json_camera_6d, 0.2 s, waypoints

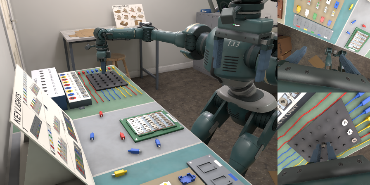R -198 -123 1358, 2 91 42, -1 -42 91, 20. L 238 -57 581, 3 91 41, -54 -33 77, 110. Base. Camera 501, -3 -91 -41
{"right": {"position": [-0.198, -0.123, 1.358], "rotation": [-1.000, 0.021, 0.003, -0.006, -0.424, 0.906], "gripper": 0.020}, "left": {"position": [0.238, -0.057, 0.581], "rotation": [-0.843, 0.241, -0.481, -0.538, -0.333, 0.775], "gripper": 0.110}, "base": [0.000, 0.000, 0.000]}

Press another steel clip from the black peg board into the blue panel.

{"right": {"position": [-0.166, -0.109, 1.309], "rotation": [-0.988, 0.087, -0.129, -0.153, -0.409, 0.899], "gripper": 0.000}, "left": {"position": [0.238, -0.056, 0.581], "rotation": [-0.843, 0.241, -0.481, -0.538, -0.333, 0.775], "gripper": 0.110}, "base": [0.000, 0.000, 0.000]}
